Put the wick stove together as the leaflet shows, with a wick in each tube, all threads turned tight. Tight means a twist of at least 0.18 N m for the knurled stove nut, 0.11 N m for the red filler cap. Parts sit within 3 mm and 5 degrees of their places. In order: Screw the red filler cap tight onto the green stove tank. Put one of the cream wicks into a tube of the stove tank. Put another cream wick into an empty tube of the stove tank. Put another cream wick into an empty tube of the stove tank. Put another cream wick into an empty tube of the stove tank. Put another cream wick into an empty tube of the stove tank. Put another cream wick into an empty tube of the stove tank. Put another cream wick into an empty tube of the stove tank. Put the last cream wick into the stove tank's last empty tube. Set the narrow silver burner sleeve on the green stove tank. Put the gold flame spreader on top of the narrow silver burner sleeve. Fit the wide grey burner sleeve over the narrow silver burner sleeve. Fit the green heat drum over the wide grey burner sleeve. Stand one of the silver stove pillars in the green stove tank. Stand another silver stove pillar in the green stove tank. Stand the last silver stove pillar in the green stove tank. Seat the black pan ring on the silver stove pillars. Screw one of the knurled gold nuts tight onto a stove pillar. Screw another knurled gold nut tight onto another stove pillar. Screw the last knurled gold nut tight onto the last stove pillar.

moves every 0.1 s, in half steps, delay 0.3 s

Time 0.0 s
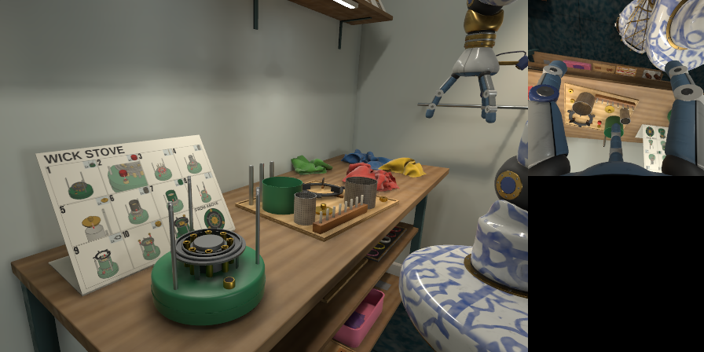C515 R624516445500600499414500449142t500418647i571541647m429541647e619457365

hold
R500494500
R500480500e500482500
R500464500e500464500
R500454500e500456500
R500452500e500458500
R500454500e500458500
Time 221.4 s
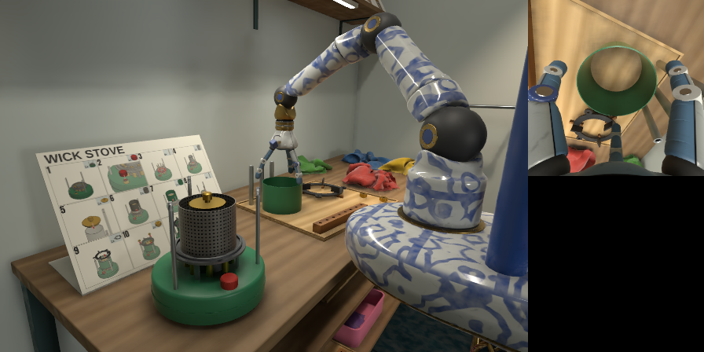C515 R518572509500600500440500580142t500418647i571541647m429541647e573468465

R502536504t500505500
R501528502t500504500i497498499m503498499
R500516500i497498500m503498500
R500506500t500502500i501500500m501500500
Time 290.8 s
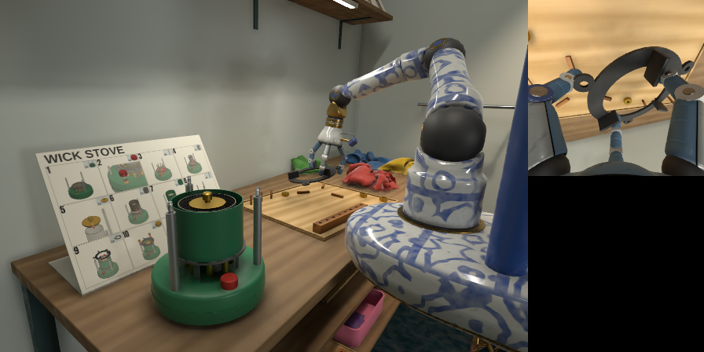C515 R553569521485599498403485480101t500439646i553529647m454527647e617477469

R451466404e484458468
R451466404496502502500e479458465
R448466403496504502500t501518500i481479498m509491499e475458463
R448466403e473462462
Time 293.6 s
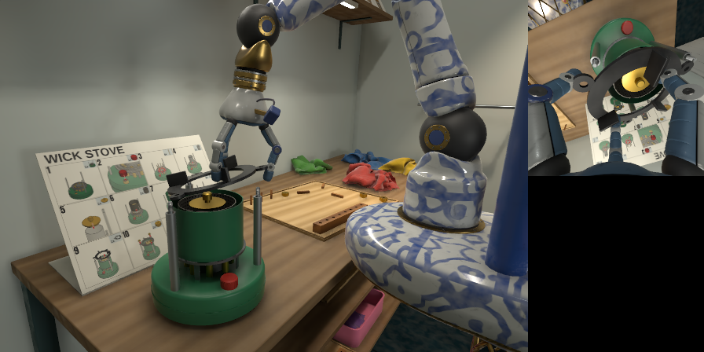C515 R488541398484599499401484496101t500439646i553529647m453526647e568445424

Rt501518500
Rt501518500
Rt501518500
Rt501518500
R503494497500500506500t501518500
R505494496501500513500t501518500m507491499
R506492498501496517500t501518500
R504492498500490520500t501518500
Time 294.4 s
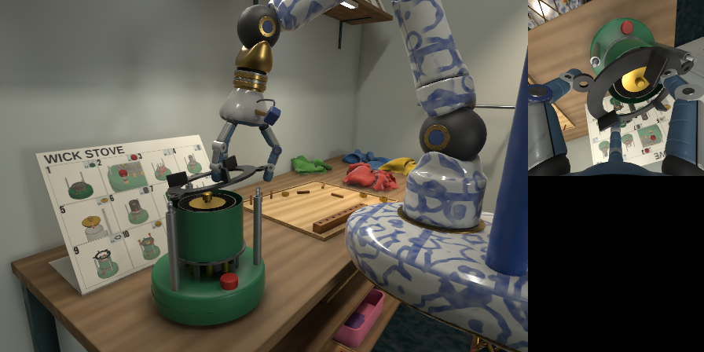C515 R488540398483599499402483496101t500439646i553529647m453526647e569445424

R496500502500480522500t501518500
R492506501502472521500t501518500
R488512503501468517500t501518500
R490514502501468513500t501518500e493512544
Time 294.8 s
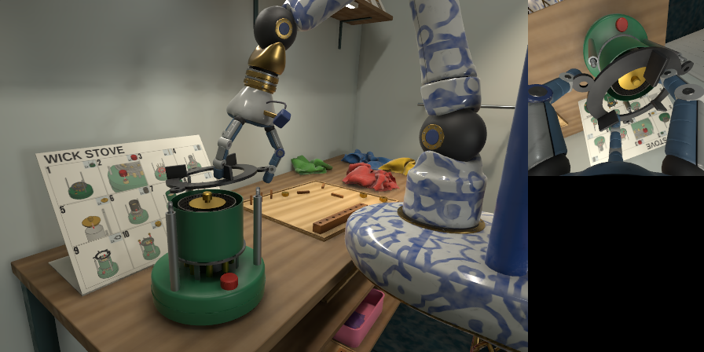C515 R488540397470595498405470488101t500439646i553529647m453526647e576442419

R493512503502472510500t501518501e489514541
R494508502502480506500t501518501e492510527
Rt501518501e495506513
R500500500499498503500t501518500
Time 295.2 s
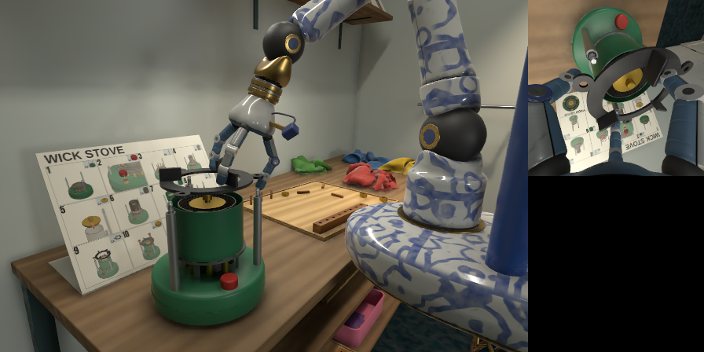C515 R486543398463592491414462466101t500439646i553529647m453526647e576443426

R501498502t501519500
Rt501519500
Rt501518500
Rt501518500
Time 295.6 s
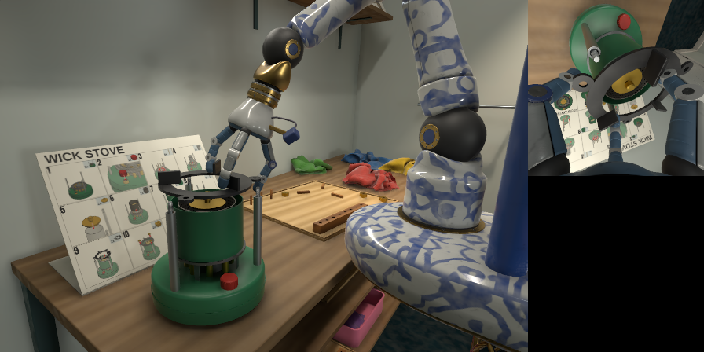C515 R486544398462592490416461462101t500439646i553529647m453526647e575444428

Rt501518501
Rt501518501
Rt501518501
R499500498499500498500t501519500
R501506497t501519500
R499508498t501519500
R500508500498500501500t501518500
R501508502t501518501
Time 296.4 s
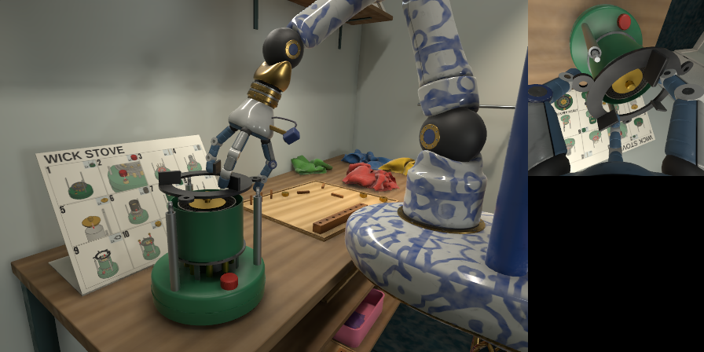C515 R486545397464593490415462463101t500438646i552529647m453525647e574445428

R501508502t501518501
R502508499t501518500
R501508497t501519500
R500508500t501519500
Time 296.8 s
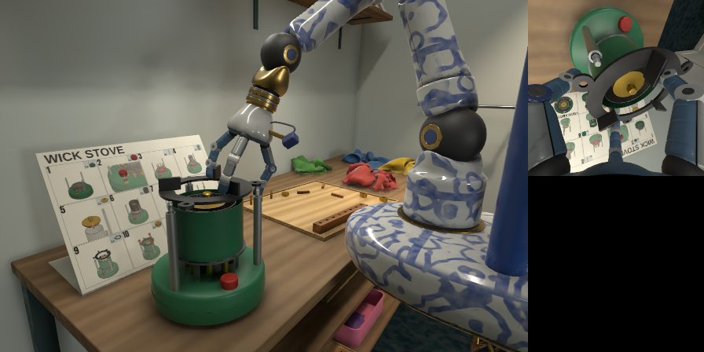C515 R486547398464593489415463463101t500439646i552529647m453525647e572445429

R500506500t501518500
R500504500t501518500
R500504500t501518500
R500506500t501518501
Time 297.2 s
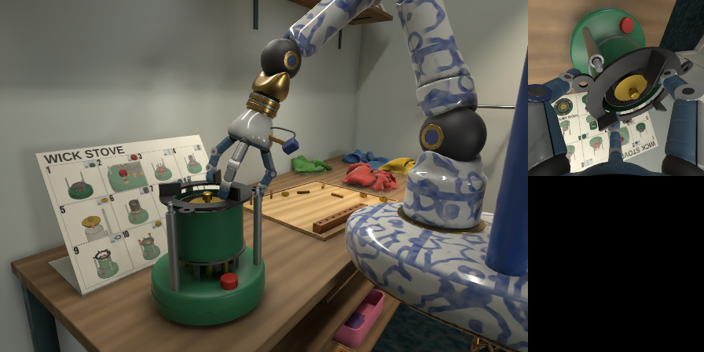C515 R486550397464593489415463463101t500439646i552529647m453525647e571445429

R500504500t501518501
R501502502t501518501
R503502501t501519500
R502502499t501519500
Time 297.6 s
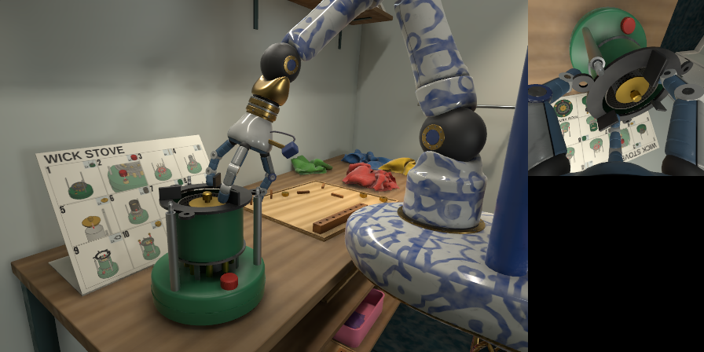C515 R486551397464593489415463463101t500439646i552529647m453525647e570446429

Rt501519500
R500496500t501518501
Rt501518501
Rt501518500
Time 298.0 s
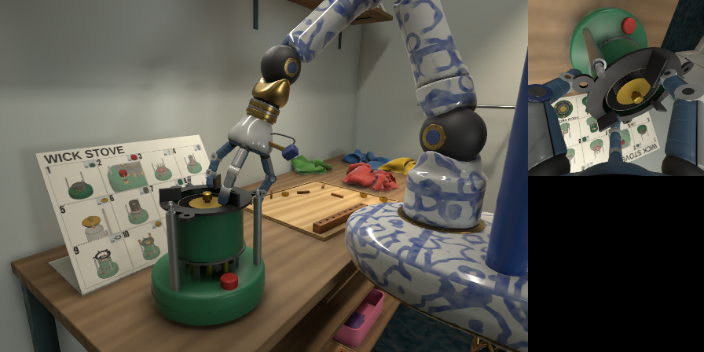C515 R486552397464593489415462463101t500439646i552529647m452526647e570446429

Rt501519500
Rt501519500
Rt501518500
R500500500500500500500t501509501i490490501m504496500
Rt500499500i500500501m500500501
Ri501500500m499500500
Rt500499500i501500500m498501500
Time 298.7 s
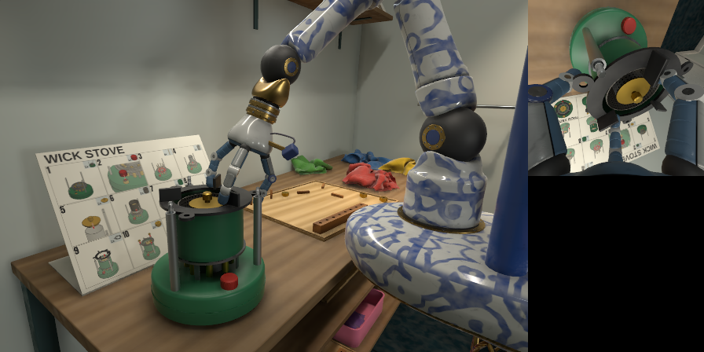C515 R486552397464593489415463463101t500439646i552529647m452526647e570446429

Rt500499500i501500500
Rt500498500i502500500m497501500
Rt500493501i508504500m490506500
Rt500492500i510505499m490507499
Rt500496500i506504499
Rt500501500i500501499
hold
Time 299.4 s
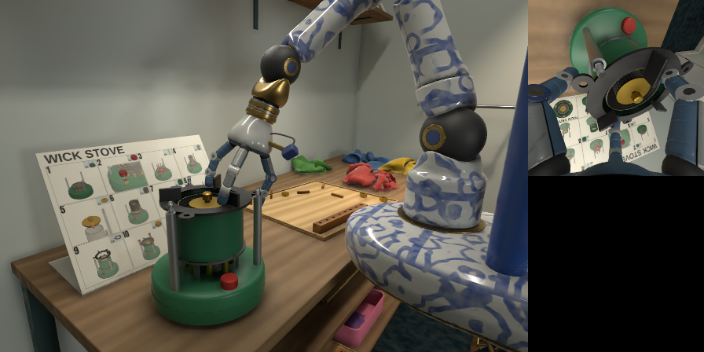C515 R486551397464593489415462463116t500431646i558533647m445530648e570446428

Rm499501500
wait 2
R502500499499500498500
R502500499500500496500
R502498499502502490500
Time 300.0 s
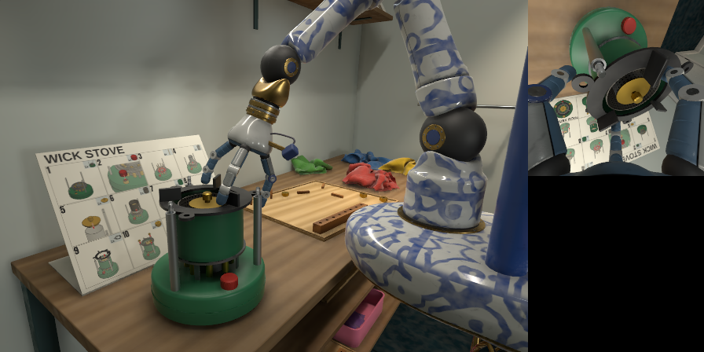C515 R486551397464593489415462463123t500431646i560535646m440535647e570446428

R502496499504504483500
R504494498504504479500
R504492498503504477500
R504492498502504480500
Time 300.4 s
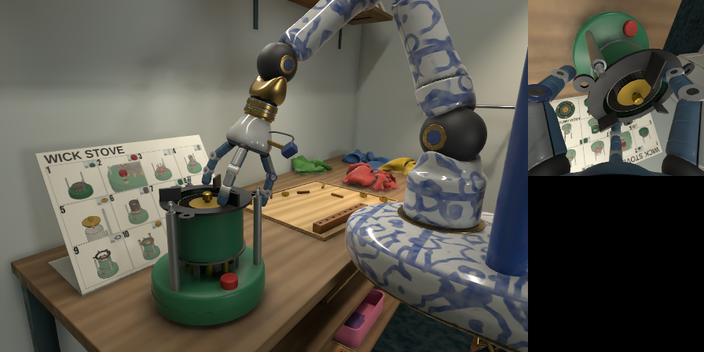C515 R486551397471595491412469463123t500431646i560535646m440535647e567447429

R502496499502502484500
hold
R500498500501500497500
hold
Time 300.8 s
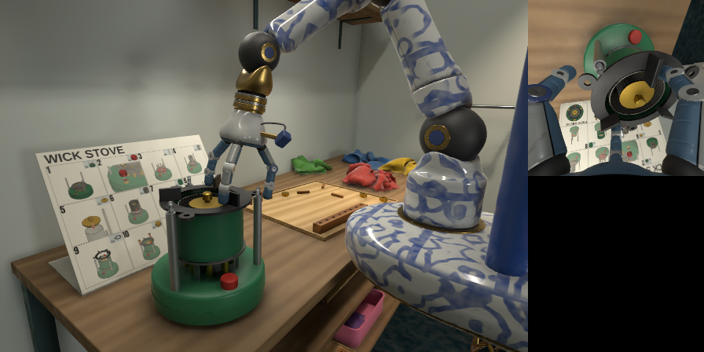C515 R488550397485599493408483465123t500431646i560535646m440535647e562449431

hold
hold
R500496500t500505500i494497500m505497500
R500492500t500511500i489494500m510495500
Rt500511500m510494500
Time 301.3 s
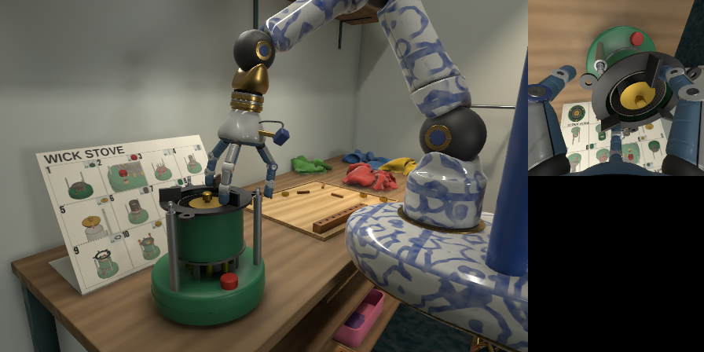C515 R488550397486599494407485465123t500431646i560535646m440535647e561450431

Rt500508500i499499500m500501500
Rt500501501i492494501m507495501
Rt500508502i483489501m517490501
Rt500514501i475485499m525484499
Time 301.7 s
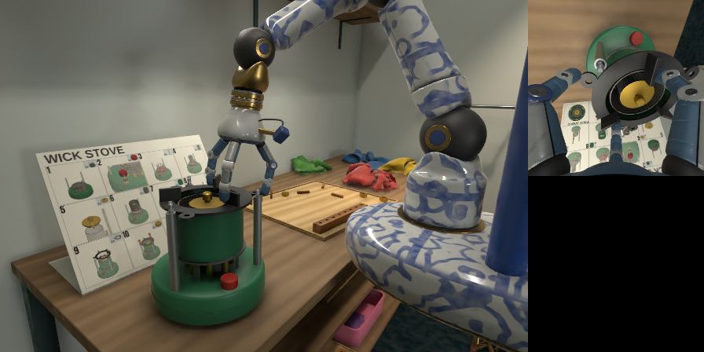C515 R488549397486599494407485465110t500438646i554532646m445533647e562449431

Rt500516501i479487499m522486499
Rt500518500i483488499m518486499
Ri485488499m517486499
Ri485487499m516485499
hold
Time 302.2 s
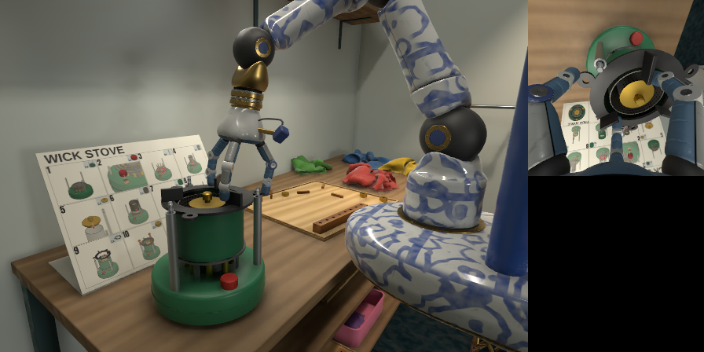C515 R487549397486599494407485465104t500436647i548530647m450531647e562449431

hold
R500498500i486486499m515483499
R497494499
R497488499
R497482499
R501480502t500513499i481490496m521490497
R503476503t500491499i511507499m490510499
R503476503t500489500i514509499m486513500
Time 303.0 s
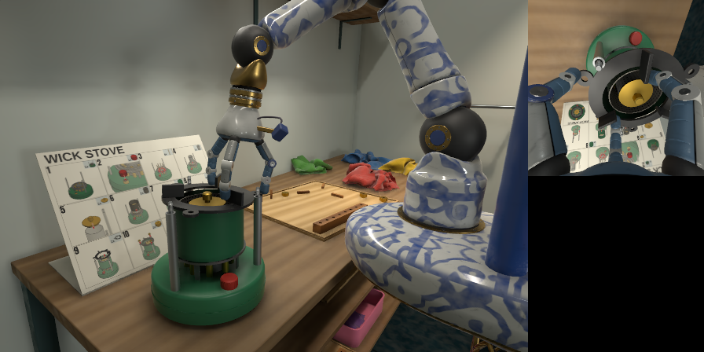C515 R487547397486599494407485465083t500450647i542524647m455522647e562449431

R501484502i517510500
Ri507504500
Ri500499500m498501500
Ri498498500
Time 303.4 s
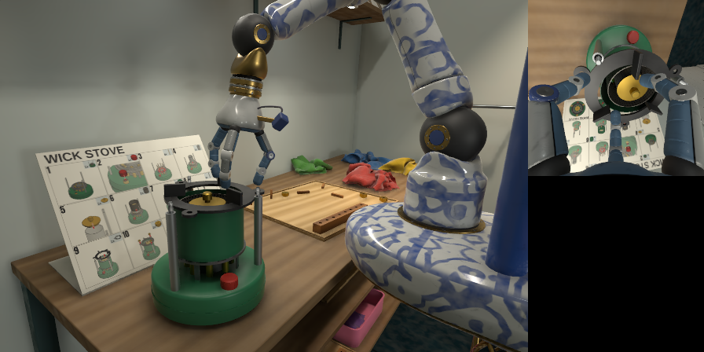C515 R487542397486599494407485465093t500445647i547528647m454526647e565448430

hold
hold
R501500502t500495500i504502500m496502500
R503500503501502502500t500489500i509505500m491505500
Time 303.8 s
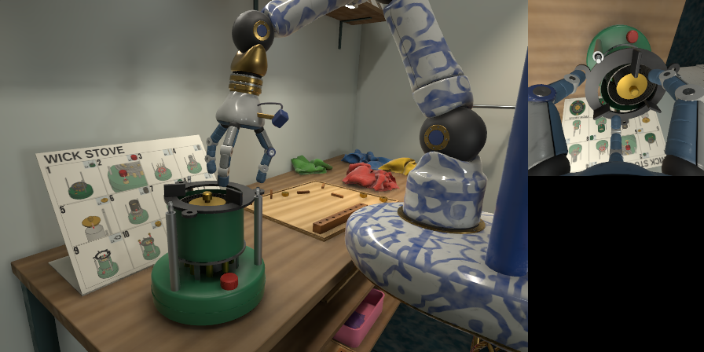C515 R487542397486599494407485465099t500443647i550529646m451529646e564448430

R504498505503504503500t500486500i512507500m488507500
R505498507503504503500
R505502507501504502500
R505504507501504502500
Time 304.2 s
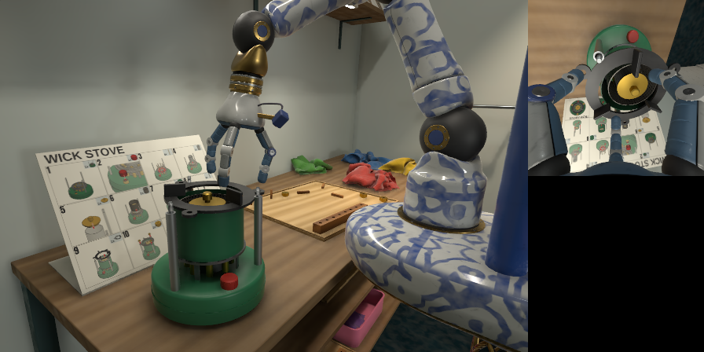C515 R487542397485599494407484466111t500436647i555532647m445532647e566447429

R504506505
R501510502
R501514502
R501518502
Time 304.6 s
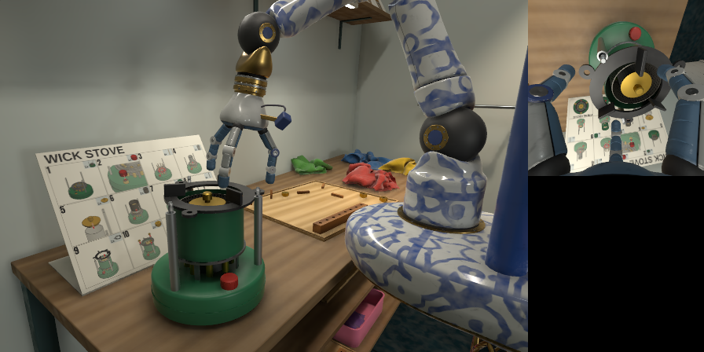C515 R488543399483599496407483469127t500429647i562535647m438536647e567446428

R502518499
R499518498
R500514500
R500510500
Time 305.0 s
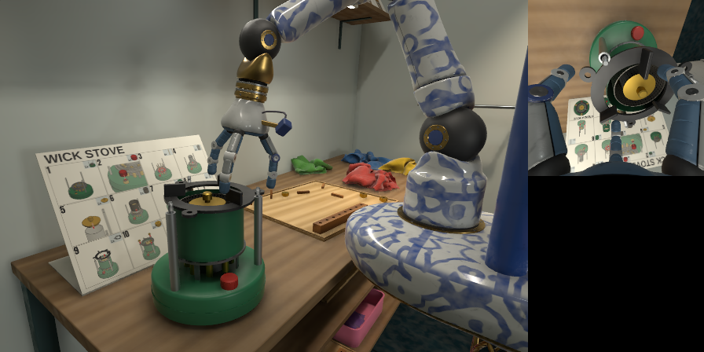C515 R489546399483599496407483468127t500429647i562535647m438536647e566447428

R500504500501500502500
hold
R501500502
hold
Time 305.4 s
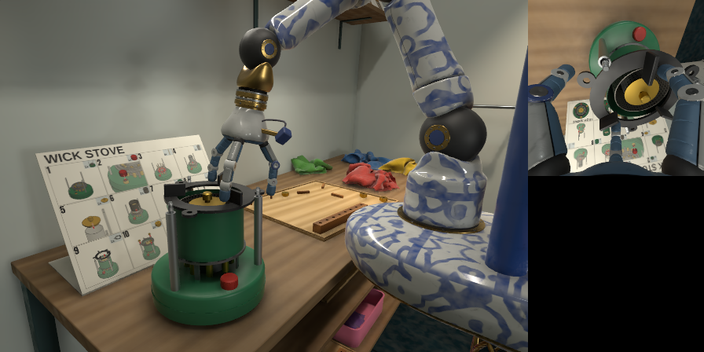C515 R488549399483599496407483468127t500429647i562535647m438536647e564447429

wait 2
Rt500507500i495497500m505497500
R500500500t500512500i490495500m510494500
Rt500512500i489494500m511494500
Rt500503500i499500500m501500500
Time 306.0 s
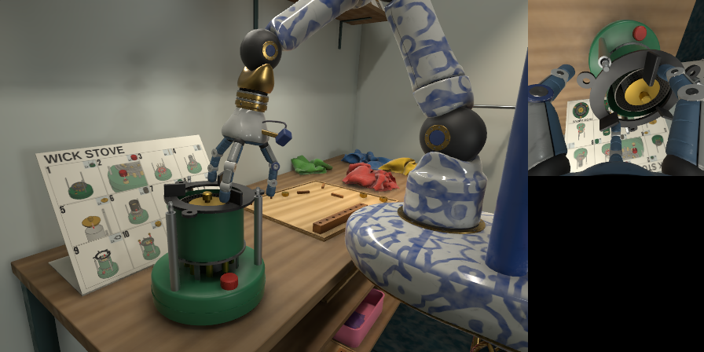C515 R488549399483598497407483468125t500430647i561535647m439535647e565447428

R500500500t500500501i496497501m504498501
Rt500508501i487492501m513492501
Rt500515501i478487500m522487500
Rt500516501m519488500
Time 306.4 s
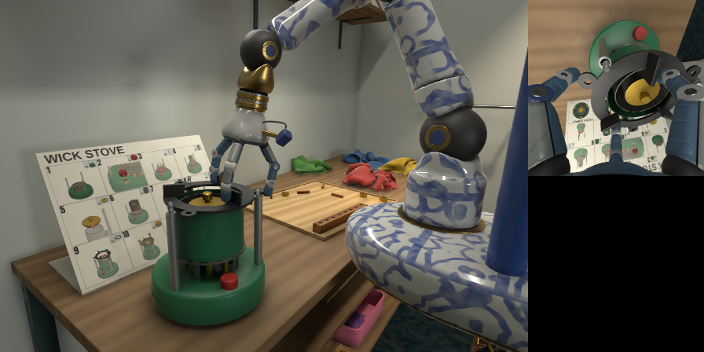C515 R488549399483598497407483468112t500435647i555532647m445532647e565447428

Rt500522499i479486498m521486498
Rm519486498
Ri481485498
Rt500520500i482484498m518485498
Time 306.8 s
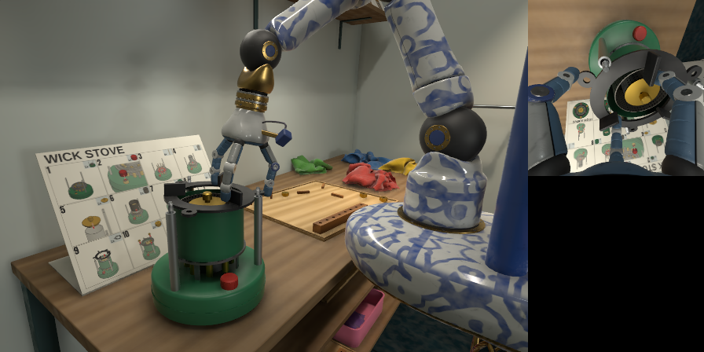C515 R488549399483598497407483468104t500436647i549531647m451530647e564447428

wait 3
Ri482483498m517484498
hold
Ri483482498
hold
Ri483481498m517483498
hold
hold
R501498497
R500496496t500521500i484481498m516483498
R500492494499500498500
R499488492498500496500
R496486491498500496500
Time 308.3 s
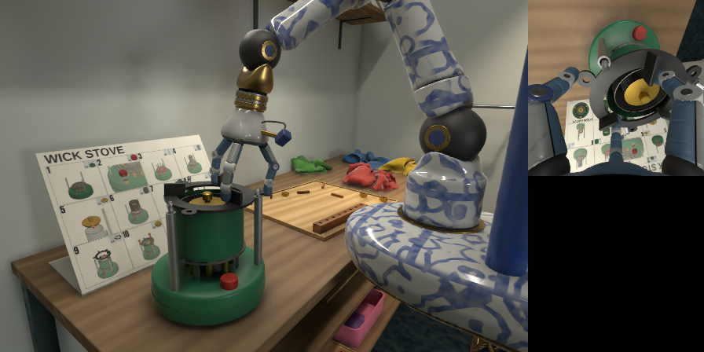C515 R488549399483599497407483468104t500435647i550529647m451529647e564447428

R497488493i486481498m515485498
R498488494499500498500
R498490496
Rm513486498
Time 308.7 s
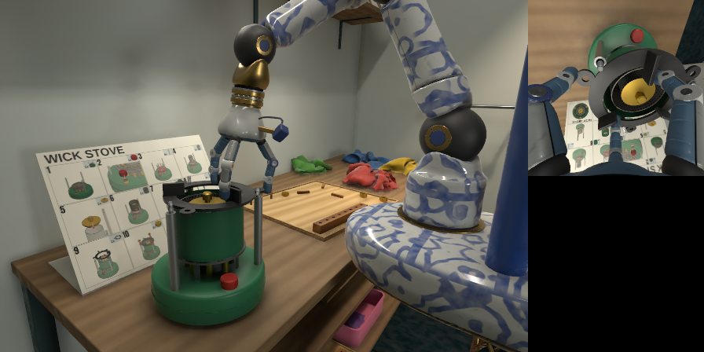C515 R488548397486599496406486469104t500434646i550528647m451527647e563448429

R500494500
hold
hold
R500496500i486482498m512486498
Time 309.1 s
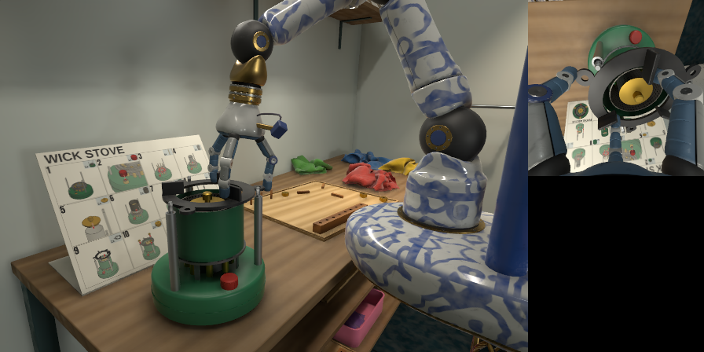C515 R487546397487599496406487469104t500433646i551527647m451526647e562448429

hold
R497496499
R495494498
R495490498t500524500m511486498
R497484499
R499480498
R500480500
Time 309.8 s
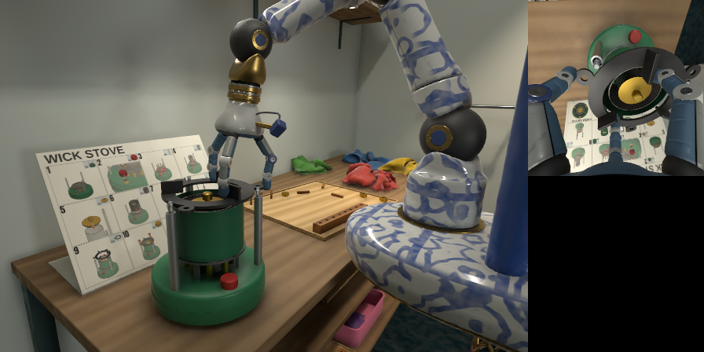C515 R487546396487599496406487469104t500433646i551527647m452526647e562448429

R500480500499504503500
R501482502499508503500i486483498m510486498
R502488506499514503500
R501494508498522501500
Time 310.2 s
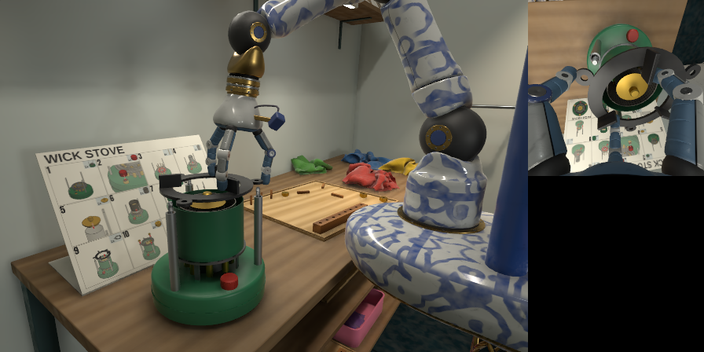C515 R486542396487599496406487469104t500433646i551527647m451526647e563447428

R501498508498524501500
R500498506501522502500
R500498504501518502500
R502498504498514501500
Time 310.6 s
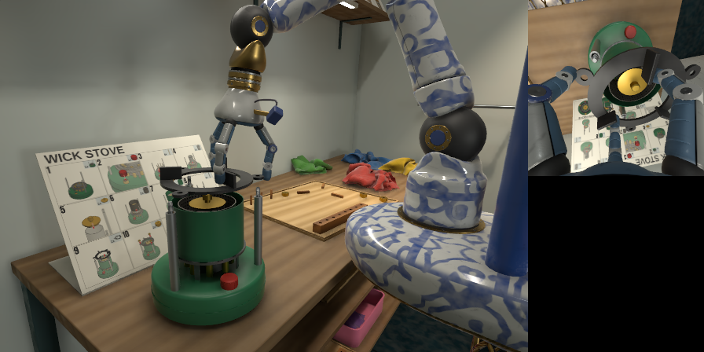C515 R486541398486599497403486481104t500432646i551527647m451525647e565446425

R502498504498510501500
R501496502
R500496500501500502500i487484498m509487499
hold
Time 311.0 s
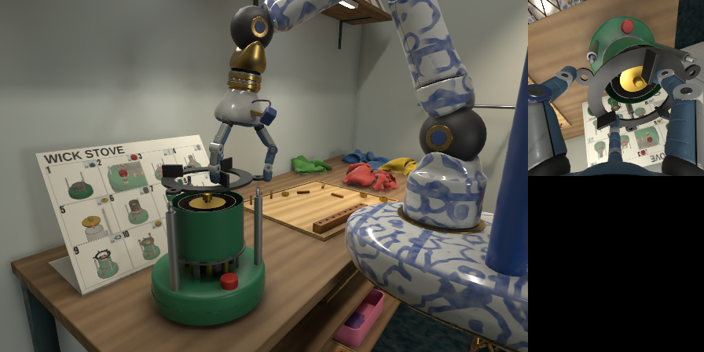C515 R487541399486599499401486494104t500432646i551527647m451525647e566446424

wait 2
R501496497
R501498493
R500500489
R500500489
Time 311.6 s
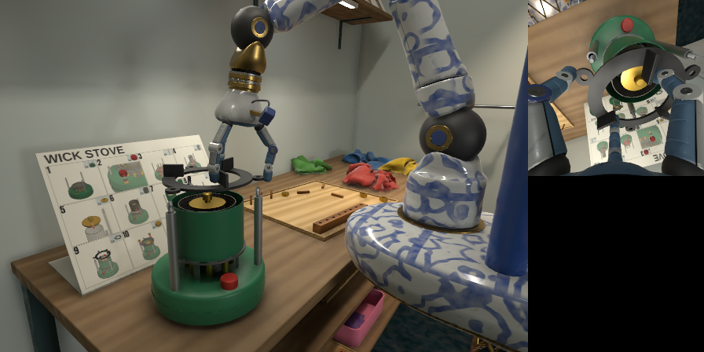C515 R487541399486599499401486495104t500432646i551527647m451525647e566446424

R501498491
R501498491501498502500
R501498491
R501498491
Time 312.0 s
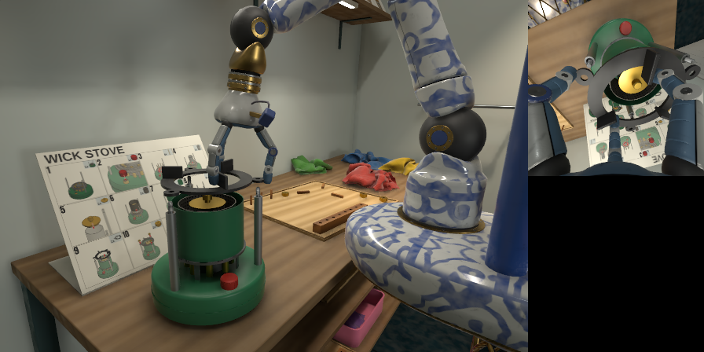C515 R487542397486599499401486495104t500432646i551527647m451525647e565446423

R502498490t501525500i486483498m510487498
R502500490
R500500494
R498502496
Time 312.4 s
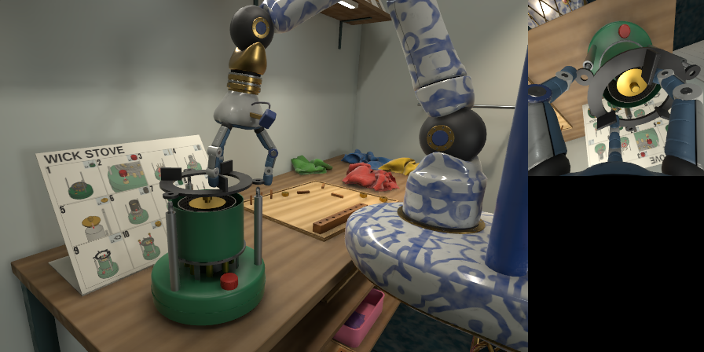C515 R487542394486599500401486494104t500432646i551527647m451525647e564446423

R499502498
R502504499e495504509
R502504499e496504510
R501506502e495502504
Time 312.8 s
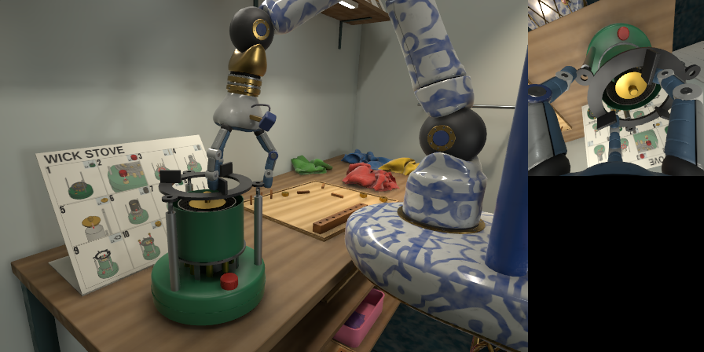C515 R486543393486599500401486494104t500432646i551527647m451525647e563446423

R500506500e497502499
R500506500i487484498m509488499e497502499
R502506499e497502499
R502508499e496502500
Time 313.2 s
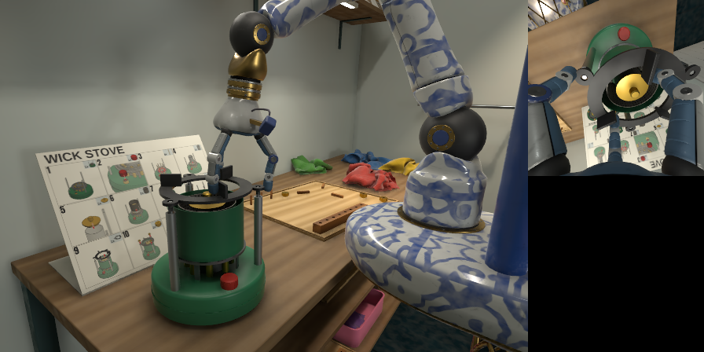C515 R486545394486599500401486494104t500432646i551527647m451525647e562447424

R500508500e496502500
R501506502e497502499
R501504502e499500498
Rt501526500i486483497m509487498e499500498
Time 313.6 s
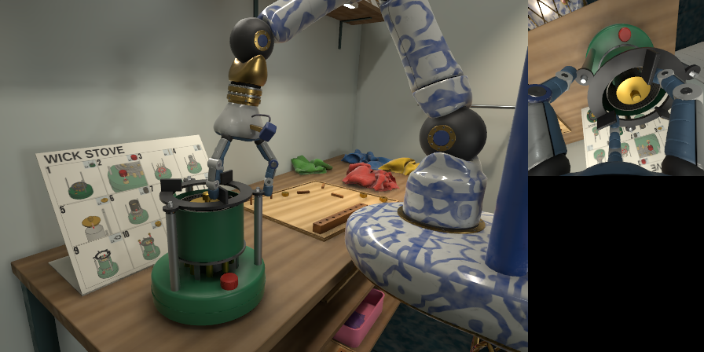C515 R487547393486599500401486494104t500432646i551527647m451525647e561448425

hold
hold
R500498500500500500500t500513501i493492500m505494500
Rt500499500i500500501m500500501
R500496500i501500500m499501500
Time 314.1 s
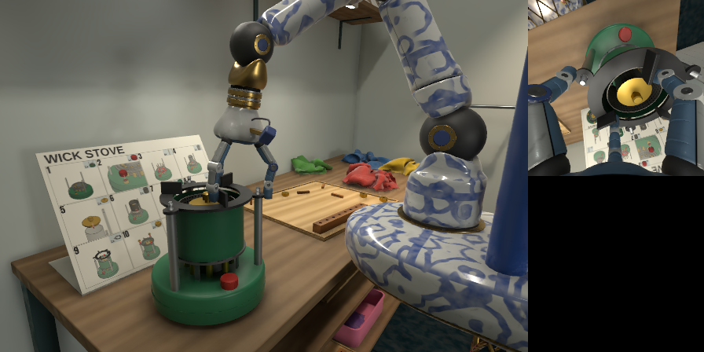C515 R487548394486599499401486494104t500432646i551527647m451525647e560448425

R502490499t500499500i502500500m499501500
R502474499t500499500i502500500m498501500
R500458500t500498500i502501500m498501500
R500454500t500496500i506505500m491506500
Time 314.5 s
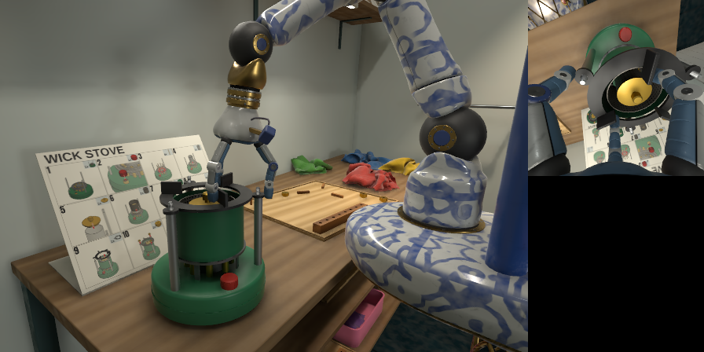C515 R487548394486599499401486494108t500430646i552528647m450526647e561448425

R500462500t500500501m492506499
R500478500t500502500m494506499
Rt500504500i502502499
Rt500503500
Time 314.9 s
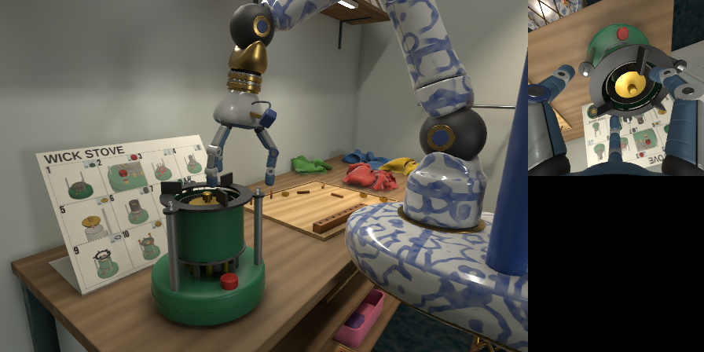C515 R487539393486599499401486494117t500427646i556530647m444529648e565445423

Rm500501500
R502500504500498500500t500505500i498499500m503499500
R503494518500496500500t500510500i493496500m507496500
R507490538500492500500t500512500i489494500m510494500
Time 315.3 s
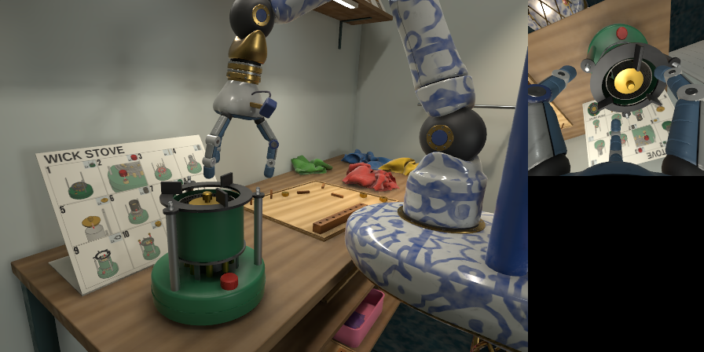C515 R487538393486599499401486494120t500431646i559533646m441534647e565445423

R515500565499488498500t500509500i489494500m510494500
R520514587501484497500t500506500i489494500m510494500
R522522599501480497500t500504500i489494500m511494500
R525528605501480497500t500504500i489494500m511494500
